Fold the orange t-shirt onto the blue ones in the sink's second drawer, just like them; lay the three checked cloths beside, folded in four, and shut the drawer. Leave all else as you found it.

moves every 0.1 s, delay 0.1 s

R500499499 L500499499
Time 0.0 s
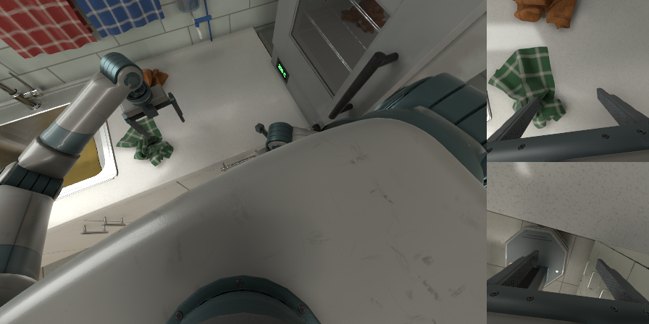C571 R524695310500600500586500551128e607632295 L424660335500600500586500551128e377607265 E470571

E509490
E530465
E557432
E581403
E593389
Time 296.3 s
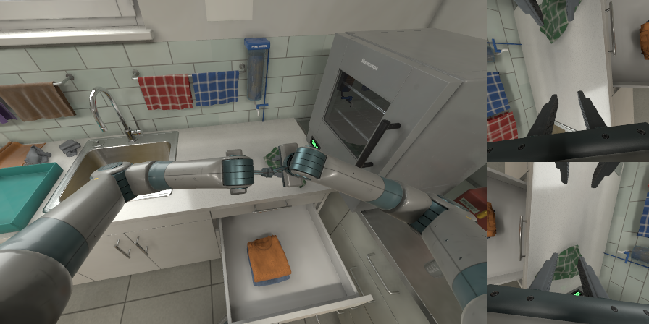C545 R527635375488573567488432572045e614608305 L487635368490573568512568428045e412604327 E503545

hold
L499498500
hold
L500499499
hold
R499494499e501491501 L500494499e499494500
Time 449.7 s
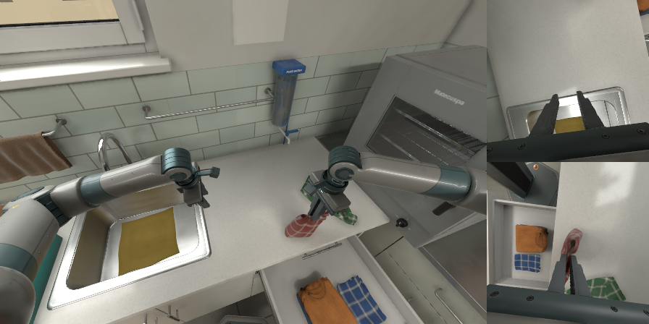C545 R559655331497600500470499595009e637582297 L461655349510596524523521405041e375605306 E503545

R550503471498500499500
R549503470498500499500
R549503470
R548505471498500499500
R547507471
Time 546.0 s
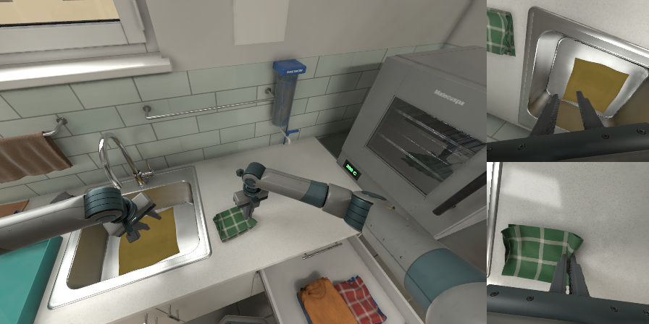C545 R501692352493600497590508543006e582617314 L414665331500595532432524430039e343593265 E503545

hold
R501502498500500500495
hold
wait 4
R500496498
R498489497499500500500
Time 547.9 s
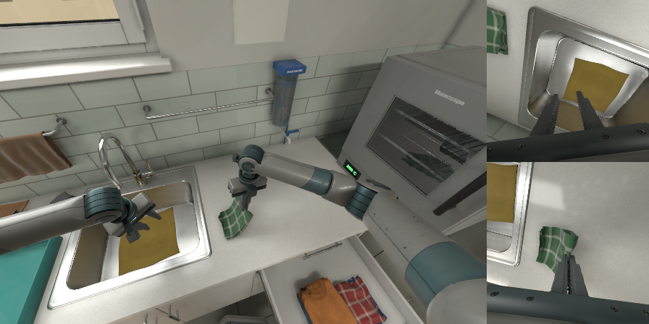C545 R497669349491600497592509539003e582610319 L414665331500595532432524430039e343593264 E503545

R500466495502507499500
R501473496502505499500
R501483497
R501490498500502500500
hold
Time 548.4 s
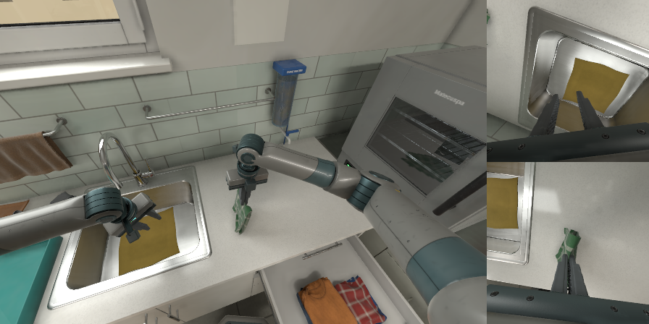C545 R497657347493600501595507531003e582605322 L414666331500595532432524430039e343593264 E503545

hold
hold
hold
hold
hold
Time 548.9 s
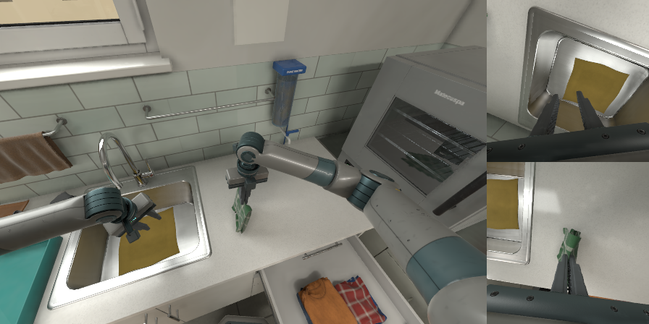C545 R497656347492600500595507530003e582605322 L414666331500595532432524430039e343593264 E503545

hold
hold
hold
hold
hold
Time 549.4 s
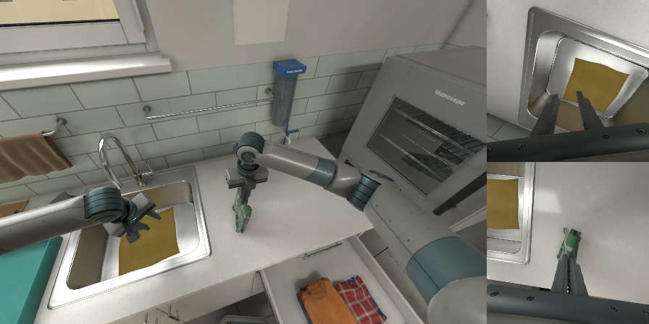C545 R497656347492600500595507530003e582605322 L414666331500595532432524430039e343593264 E503545

hold
hold
hold
hold
R510499497500502500500
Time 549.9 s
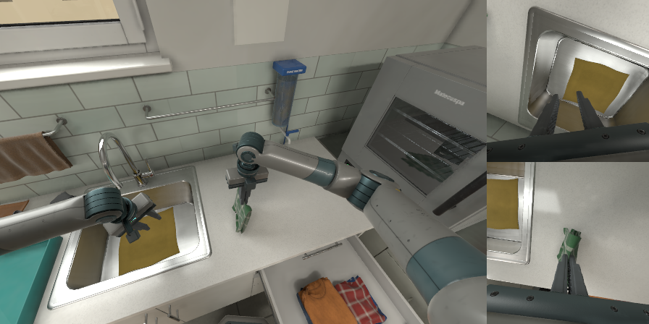C545 R497656347492600500595507530003e582605322 L414666331500595532432524430039e343593264 E503545

R520499494500503500500
R535498491500506499500
R546498489500508499500
R554498487499510499500
R557498486499510499500
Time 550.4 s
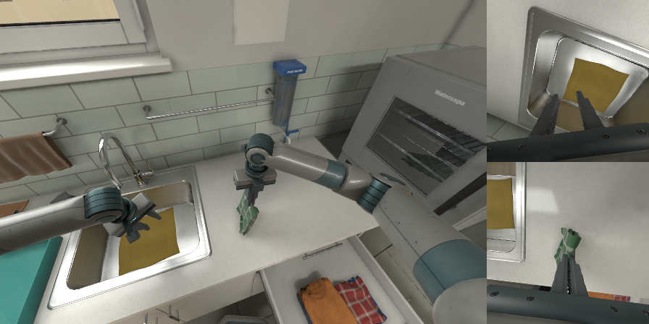C545 R505656345493600501597507525003e590605319 L414666331500595532432524430039e343593264 E503545

R558498486498510498500
R557498486498510498500
R557498486499510498500
R557498486499510499500
R558498485499510499500
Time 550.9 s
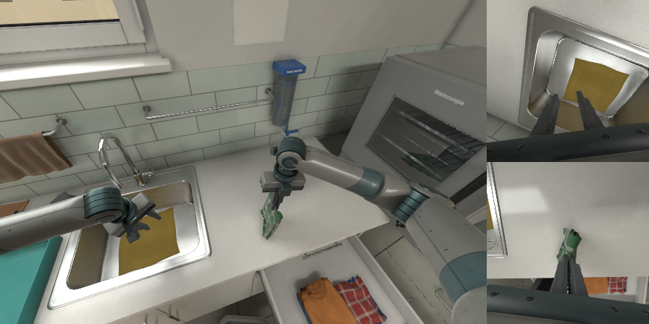C545 R525655341494600500599506513003e608605310 L414666331500595532432524430039e342593264 E503545

R558498485499511499500e546489470
R557498483499511498500
R556500481498513498500
R554500478498516499500
R553501476498519499500
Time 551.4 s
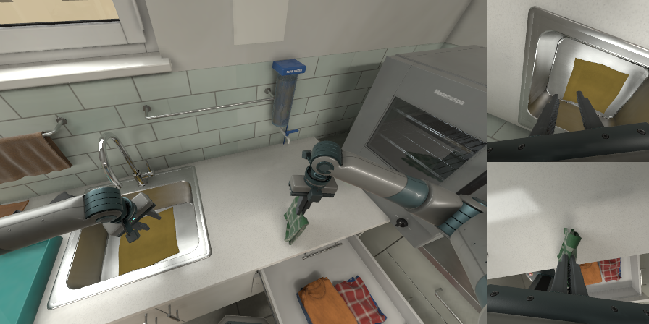C545 R549655335496600500600504497003e627602298 L414665331500595532432524430039e342593264 E503545

R552501473498521499500
R552502471498521499500
R551502470498522499500
R551502469498522499500
R550503470498522498500
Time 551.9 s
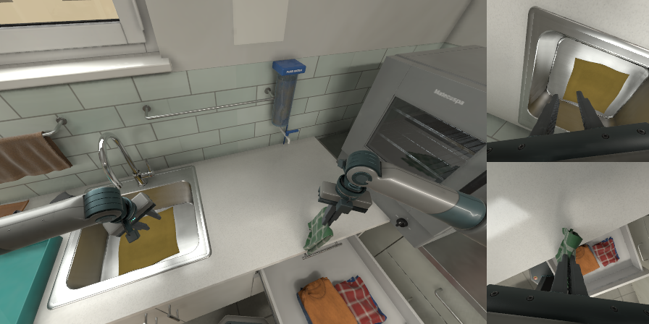C545 R568655327497600498596503473003e643597281 L414665331500595532432524430039e342593265 E503545

R549504470498522498500
R547508472499522499500
R546513474500522500500
R544519477502522500500
R542524480504522501500
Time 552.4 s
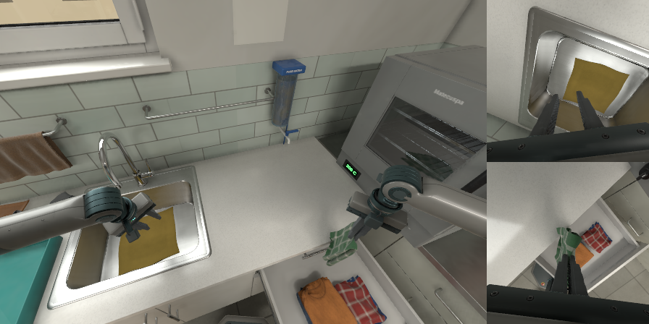C545 R589658315497600497582500443003e655589261 L414665331500595532432524430039e342593265 E503545

R539530482506522501500
R537534483507522501500
R535537485508522501500
R534538487508521501500
R533540490507520502500
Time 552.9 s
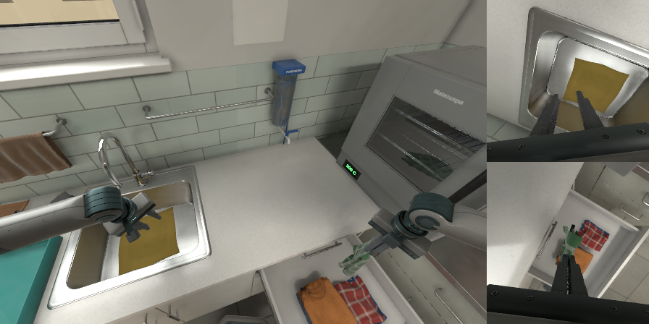C545 R603669309496600504563505423003e662580244 L414665331500595532432524430039e342593265 E503545

R531542494507518502500
R528546497507515503500
R526548500507513503500
R523550502507512504500
R519551503507511504500
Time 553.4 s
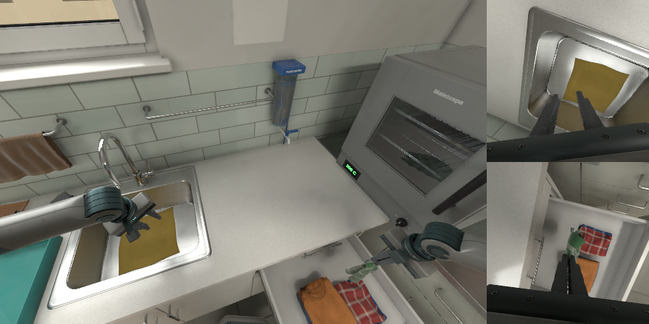C545 R616688307495599515540516410003e663577237 L414665332500595532432524430039e342593265 E503545

R516552503506509503500e494524503
R513551504505506502500
R508545504504503501500
R504536503504501501500
R501523501
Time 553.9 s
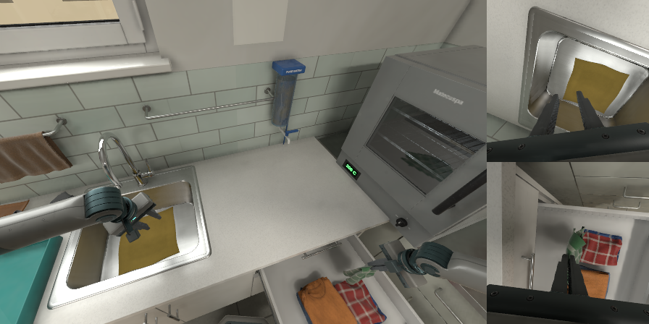C545 R623706308493597522530524407003e660587238 L414665332500595532432524430039e342593265 E503545

hold
hold
R500500499
hold
hold
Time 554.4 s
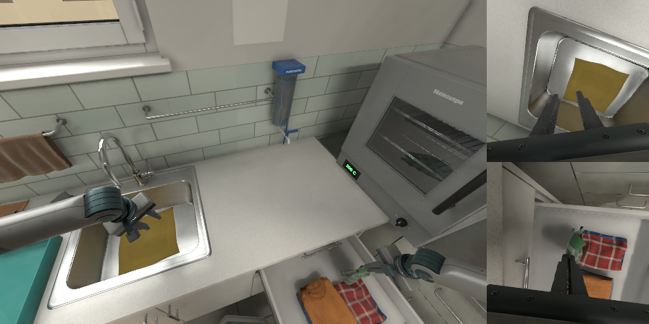C545 R623714309492596525529526408003e659591238 L414665332500595532432524430039e342593265 E503545

hold
hold
R499499500
hold
hold
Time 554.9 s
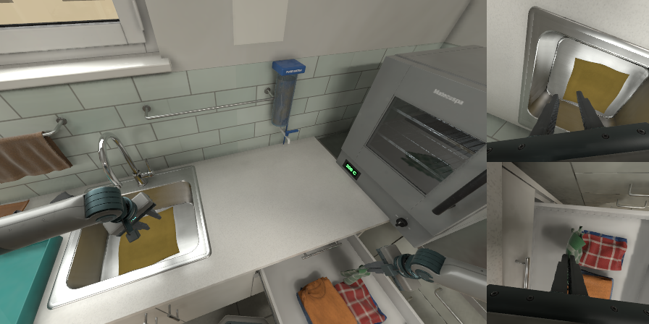C545 R623714309492596525529526408003e659591238 L414665331500595532432524430039e342593265 E503545

hold
hold
hold
hold
hold
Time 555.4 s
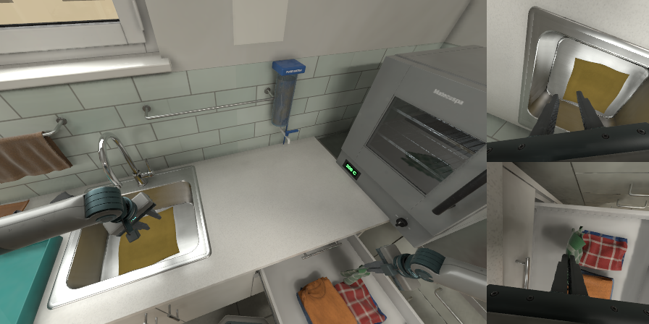C545 R623714309492596525529526408003e659591238 L414665331500595532432524430039e342593265 E503545

hold
hold
hold
R497503498
R494507497
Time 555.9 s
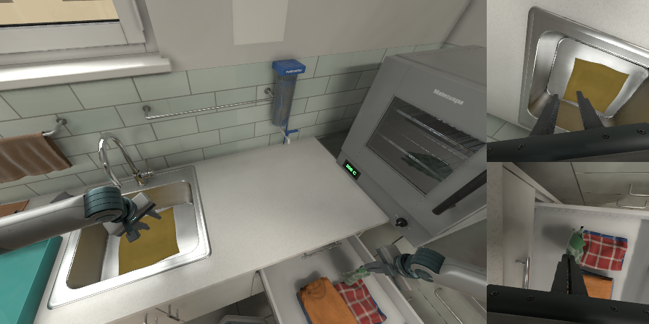C545 R623714309492596525529526408003e659591238 L414665332500595532432524430039e342593265 E503545

R491514494
R491519491501501500500
R493522487502501501500
R495523485503500501500
R498523483504500501500
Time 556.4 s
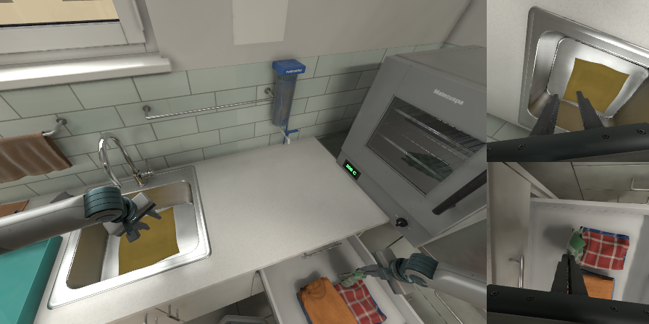C545 R621720307492596526529527408003e658595238 L414665331500595532432524430039e342593265 E503545

R502523481504500501500
R505522480504500501500
R506522480504500501500
R506522479504500501500
R507522479504500501500
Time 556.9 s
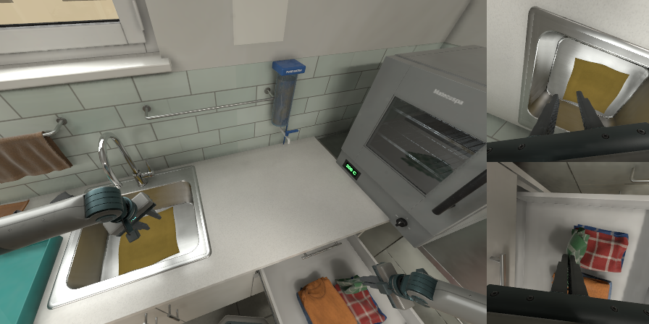C545 R621729300490595530528532410003e656600233 L414665332500595532432524430039e342593265 E503545

R507521478504500501500
R508521479505500501500
R507520478505500501500
R507520478505501501500
R508519478504500501500
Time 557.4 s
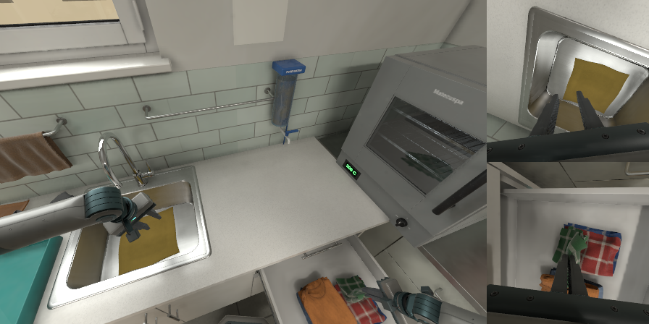C545 R624738292489593536528538412003e654605227 L414665332500595532432524430039e342593265 E503545

R508520477504500501500
R508518477504500501500
R508518476504500501500
R509517474
R509516474503500500500
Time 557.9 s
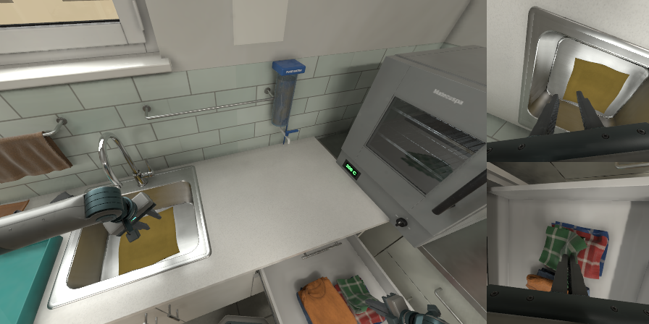C545 R627746284487590541527543414003e650610218 L414665332500595532432524430039e342593265 E503545

R508512477
R505509482
R503505488501500500500
hold
R501501497
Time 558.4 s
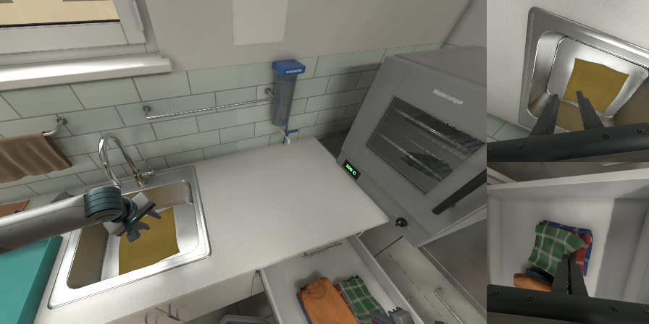C545 R630751276487589543527545415003e646614211 L414665332500595532432524430039e342593266 E503545

hold
hold
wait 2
R500501499
R500503499500501500510
R500505497498501500504
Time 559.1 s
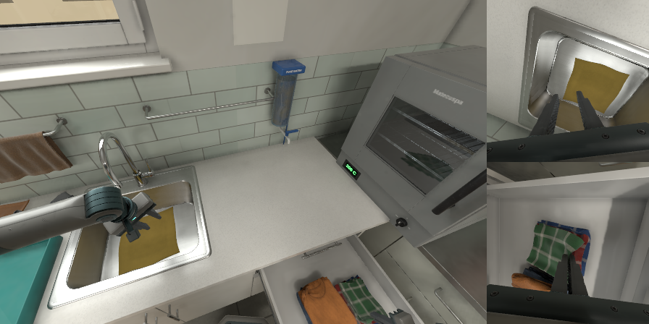C545 R631751275487589543527545415003e646614210 L414665332500595532432524430039e342593265 E503545

R501506495497501500503
R502505493494500499500
R503504490492500498516
R503502489491500497500
R504500486490500497508
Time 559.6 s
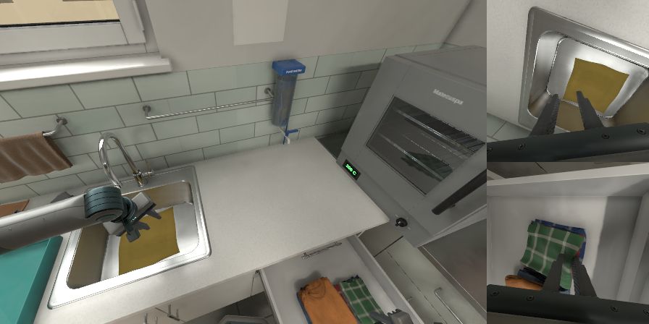C545 R631754273488591539527540413021e647614214 L414665332500595532432524430039e342593266 E503545

R504496486490500497500
R504491486490500497512e514481524
R504482488491500497500e516475522
R503473491492500497509
R501466498493500498500
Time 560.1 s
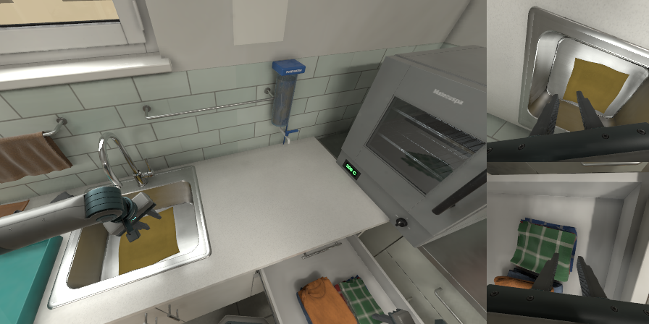C545 R633751268492596525528527408050e651608222 L414665332500595532432524430039e342593265 E503545

R497461505494500499508
R494458514
R493457520497500500508
R492456524498500500500
R491456525498500499504
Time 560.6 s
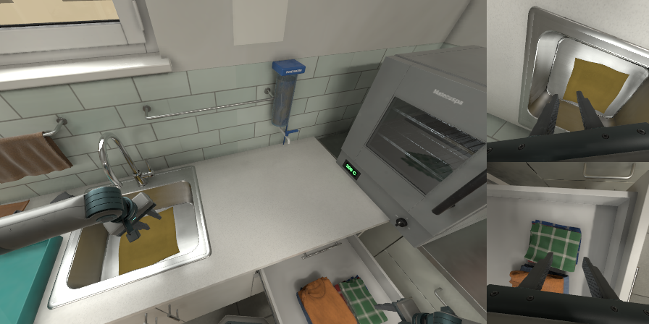C545 R632738271494598519529520406066e658595228 L414665332500595532432524430039e342593265 E503545

R492462522
R493469517
R496481511499499500500
hold
R499496501
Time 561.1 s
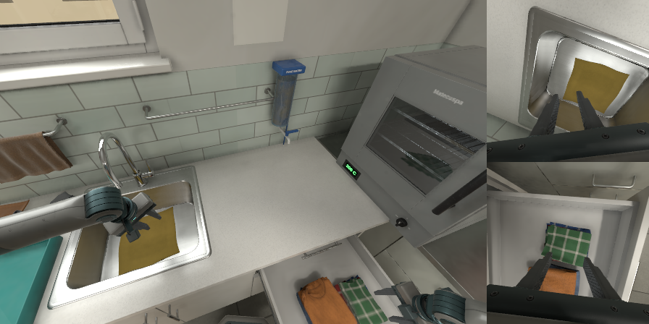C545 R629723280495598517529518406070e661586231 L414665332500595532432524430039e342593265 E503545

hold
hold
hold
R499498494501497500496
R499497487502493499488
R499496476503487498500
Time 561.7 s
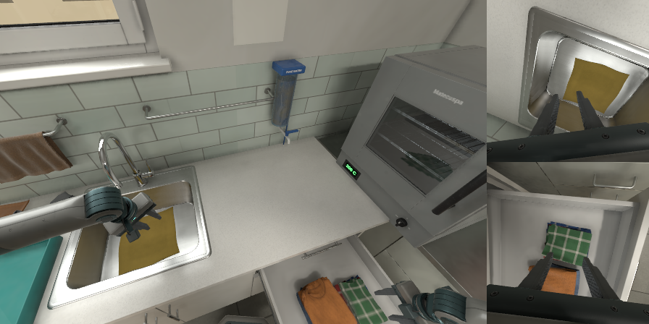C545 R629723280494598517531518407058e661586231 L414665332500595532432524430039e342593265 E503545

R500496468504483497492
R499495463505480496500
R499495461505478496492
R499494460505477496500
R498494460505477497491
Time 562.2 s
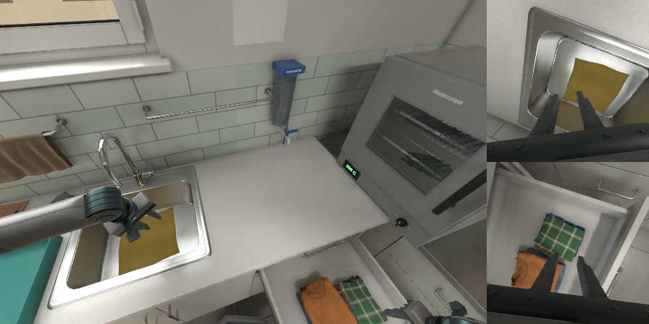C545 R629721269494598521550521416042e662581227 L414665332500595532432524430039e342593265 E503545

R498494459505478497500
R498495460505478496494
R497497459506478496500
R497499460507478495495
R497502460507478494500
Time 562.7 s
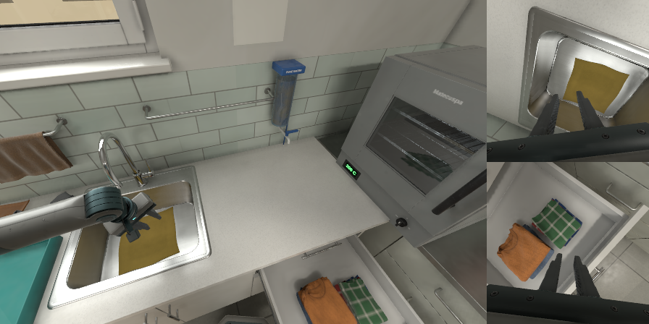C545 R629720253492596526574523437027e663576222 L414665332500595532432524430039e342593265 E503545

R496504461508478494494
R495505460508479494500e497509488
R495506460508479494495
R494506460508479494500
R495506460508479494497
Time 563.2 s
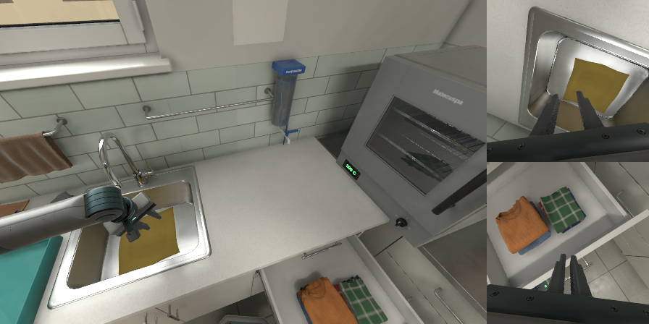C545 R628722236491594534592521467011e662578218 L414665332500595532432524430039e342593266 E503545

R494506459508479494500
R495507460509479494495
R494510461509479494500
R494514463509479494500
R495520466509481494500
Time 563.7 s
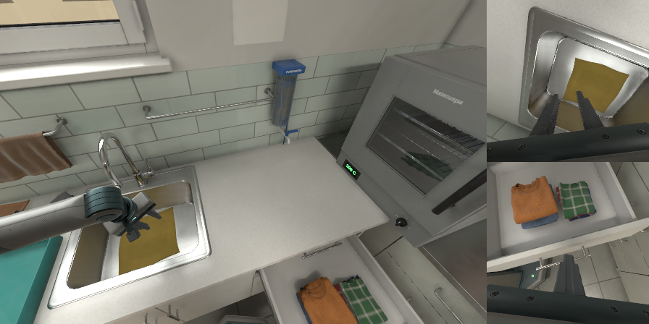C545 R626725221488590542599515497000e660584211 L414665332500595532432524430039e342593266 E503545

R496527468510483494500
R496534471510485494500
R495539474510486494500
R495542479510487494500
R495545483509489494500
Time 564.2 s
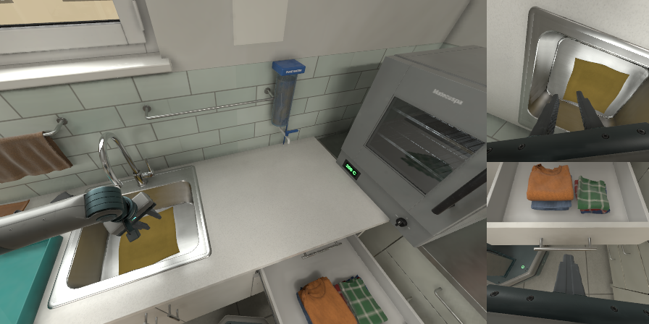C545 R625737209484585550598506521000e652598200 L414665332500595532432524430039e342593266 E503545

R496547490506492496500
R496547495
R497542500
R498533502
R499521503500500499500
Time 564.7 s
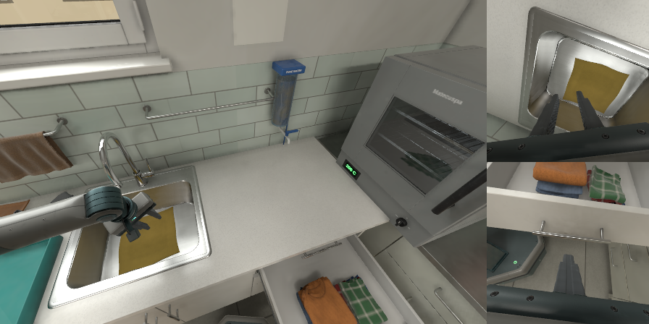C545 R623753206482582555595501530000e638618194 L414665332500595532432524430039e342593266 E503545

hold
hold
hold
hold
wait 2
R500501502
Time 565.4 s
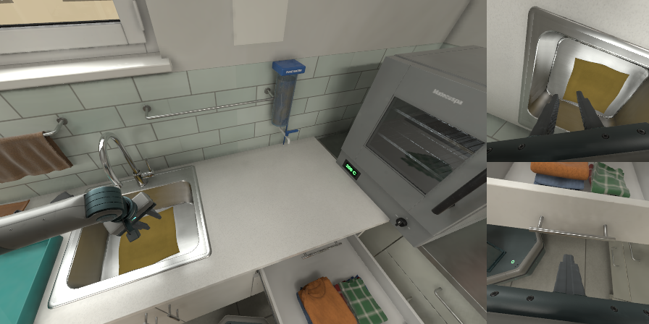C545 R623759207483582555595500530000e635623194 L414665332500595532432524430039e342593266 E503545

R499501505
R497502510
R496503513
R496503515
R496503516
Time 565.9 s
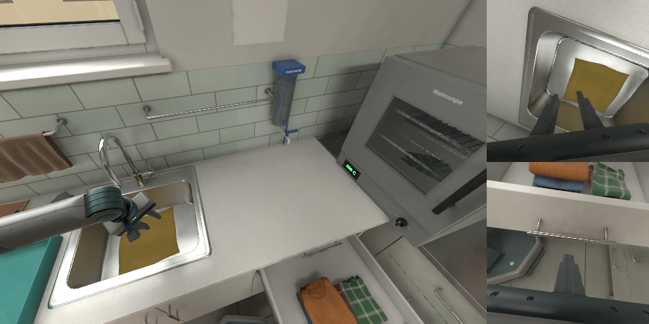C545 R622759210483582555595500530000e635623195 L414665332500595532432524430039e342593266 E503545

R495503517
R495504518
R494503521
R493502524
R491501528
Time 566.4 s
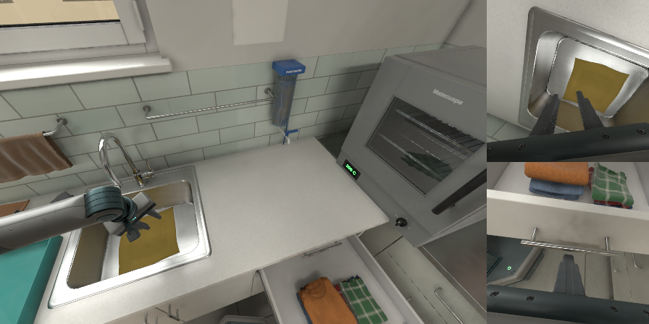C545 R620761218483582555595500530000e636623198 L414665332500595532432524430039e342593266 E503545

R491500531
R489499535
R488499537
R489499535
R489499535
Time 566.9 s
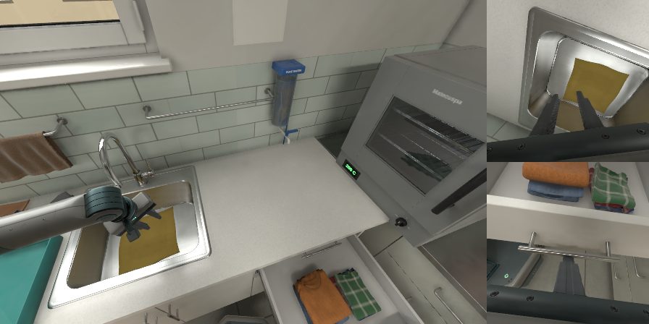C545 R616762229483582554595500530000e638623202 L414665332500595532432524430039e342593266 E503545

R489499535
R489498535
R489498535
R489498536
R489498536
